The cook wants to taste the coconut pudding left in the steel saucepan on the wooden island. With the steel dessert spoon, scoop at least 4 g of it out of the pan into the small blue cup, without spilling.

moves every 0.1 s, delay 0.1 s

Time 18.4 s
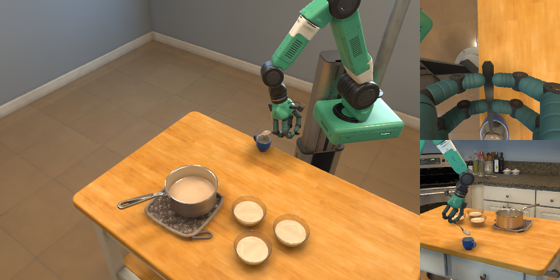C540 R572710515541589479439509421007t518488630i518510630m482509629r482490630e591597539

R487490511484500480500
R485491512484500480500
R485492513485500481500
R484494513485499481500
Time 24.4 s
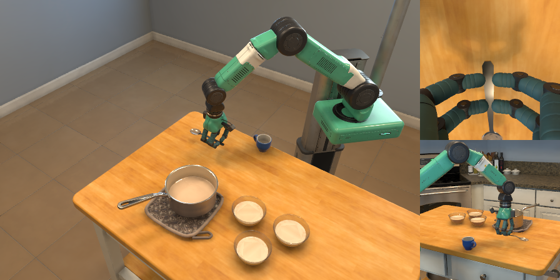C540 R499733529504599510437510423007t518488630i518511630m482509629r482490630e557629533

R481523504501500502500
R491520502
R497515500
R499511500
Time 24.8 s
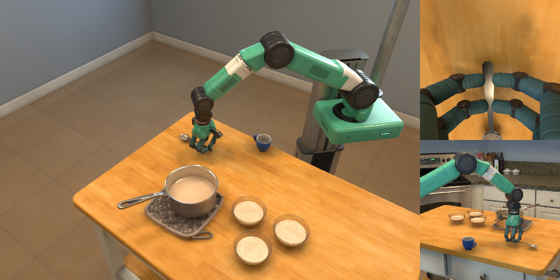C540 R492742530502599511437510423007t518488630i518511630m482509629r482490630e552637533

R500507500500500501500
R501504500
R500502499
hold
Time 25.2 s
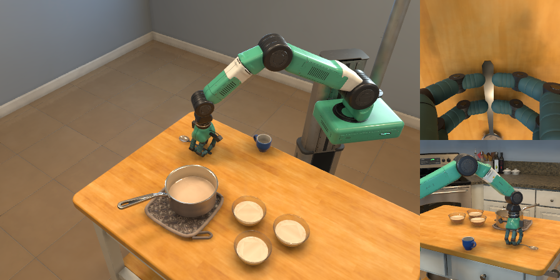C540 R492745530501599511437509423007t518487630i518510630m482509629r482490629e552638533

hold
hold
Rt500502499i500499500m500498499
Rt500500501i500499500m500499500r500501500
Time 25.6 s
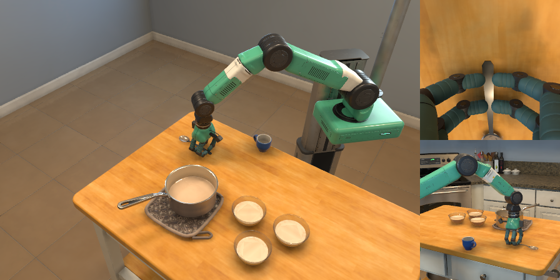C540 R492745530500599511437509423007t518487630i518510630m482509629r482490629e552638533

Rt500498500i500502500m500502500r500498500
Rt500495500i500505500m500505500r500495500
Rt500490501i500511500m500511500r500490500
Rt500492500i500510501m500511501r500489501
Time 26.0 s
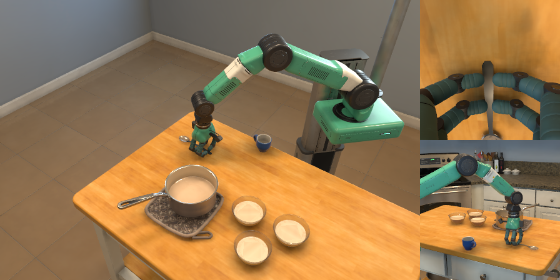C540 R492745530501599511437509423012t518484630i518512629m482511629r482487629e552638533

Rt500496500i500510501r500493501
Ri500508502r500497501
R500501500m500501501
Ri500505502
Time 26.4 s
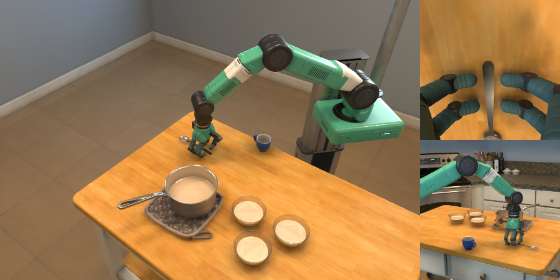C540 R492745530501599511437509423026t518478631i518521629m482521630r482479630e552638533

R500499500
R500495500i500504502
R500487500500500501500i500503502
R502478500500500503500i500499501
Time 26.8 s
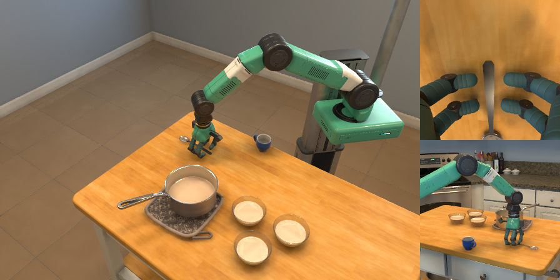C540 R492743530501599511437509423030t518479631i518525631m482521630r482479631e552636533

R504470500500500506500t500489501i500509501m500513502r500488502
R506466501499500510500t500485507i500513507m500517508r500483508
R507464501498500515500
R509463501498500517500
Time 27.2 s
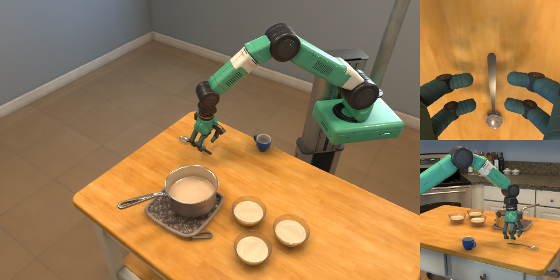C540 R493731530490599510436501423050t518468635i518534635m482533635r482467635e561622534

R509464501498500518500
R509466501498500517500
R507471501498500514500
R505479501499500511500
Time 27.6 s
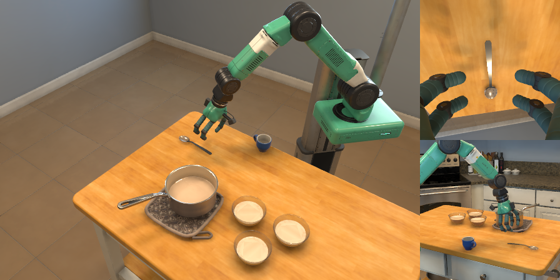C540 R496717530467594507438484423058t518464638i518538638m482537638r482462639e575608536

R503488500t500498501
R501495500500500502500
hold
hold
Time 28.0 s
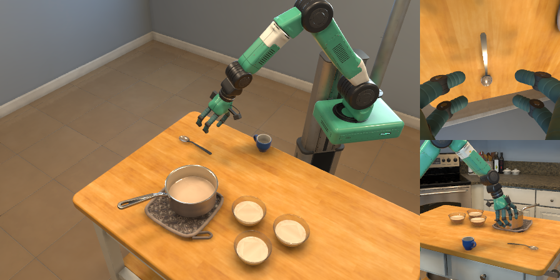C540 R497712531459591506440478423060t518462639i518538638m482537638r482462639e579605537

hold
hold
hold
hold
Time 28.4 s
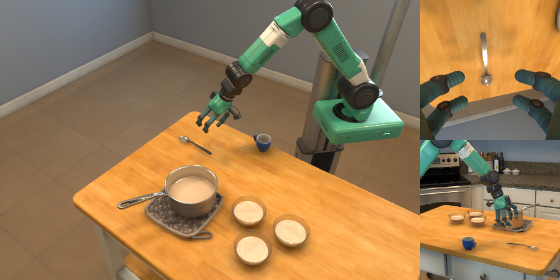C540 R497712531460591506440479423060t518462639i518538638m482537638r482462639e578605537

hold
hold
hold
hold
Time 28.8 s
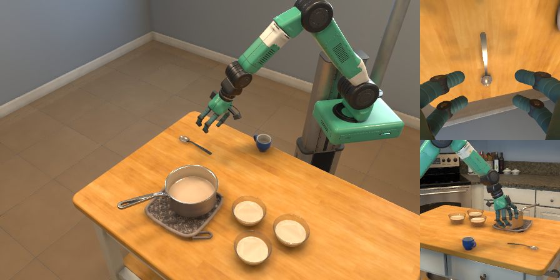C540 R497712531460591506440479423060t518462639i518538638m482537638r482462639e578605537

hold
hold
hold
hold
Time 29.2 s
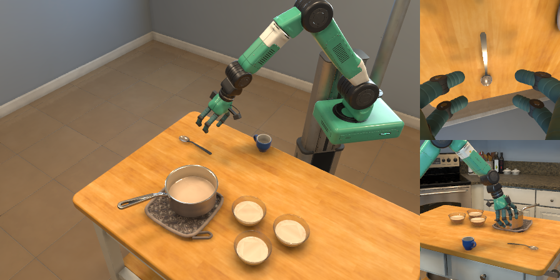C540 R497712531460591506440479423060t518462639i518538638m482537638r482462639e578605537

hold
hold
hold
hold
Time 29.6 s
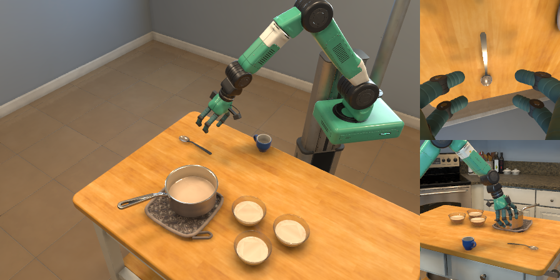C540 R497712531460591506440479423060t518462639i518538638m482537638r482462639e578605537

done
